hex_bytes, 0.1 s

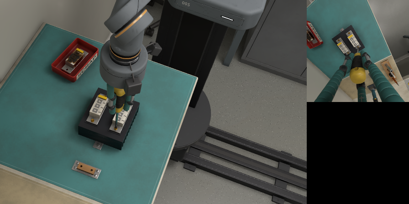R 34 878 564, 0 100 1, 99 0 -15, 28. Base. Camera 1915, 11 83 55, 99 -14 0

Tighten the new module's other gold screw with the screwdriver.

8057FC8017F57FC847D91800800800
